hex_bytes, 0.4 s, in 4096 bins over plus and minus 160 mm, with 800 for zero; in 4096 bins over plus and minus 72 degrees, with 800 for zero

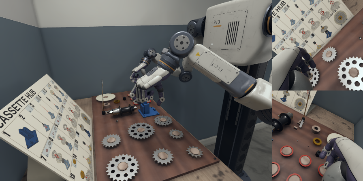R 8 277 901, 5 96 -28, -93 -6 -35, 38, tips 16 8 121, 16 77 109, 6 44 74, -10 40 66, -22 39 60. L 32 221 458, 0 100 0, 99 0 11, 37, tips 16 -8 121, 16 -76 109, 6 -44 75, -9 -40 66, -21 -39 60. Base. Camera 1210, -2 34 94, 100 5 0

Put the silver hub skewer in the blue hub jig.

90EAB081579D9BE839D848138C07A28087938068008008008008008008008008009598848657F98029D2D3781374C7988078637FC800800800800800800800800800800800800
